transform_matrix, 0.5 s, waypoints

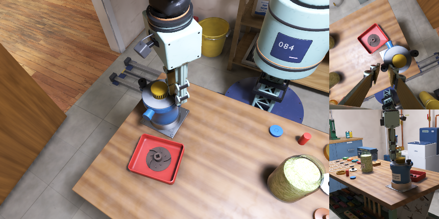R 631 -232 985, 0 0 -100, -56 -83 0, 33. Camera 955 -18 1481, -43 -36 -83, -51 85 -11
matrix: 0.828 -0.561 -0.003 0.631 -0.561 -0.828 -0.001 -0.232 -0.002 0.002 -1.000 0.985; gripper: 0.033

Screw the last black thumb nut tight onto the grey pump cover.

matrix: 0.827 -0.562 -0.003 0.631 -0.562 -0.827 0.000 -0.233 -0.002 0.002 -1.000 0.985; gripper: 0.000
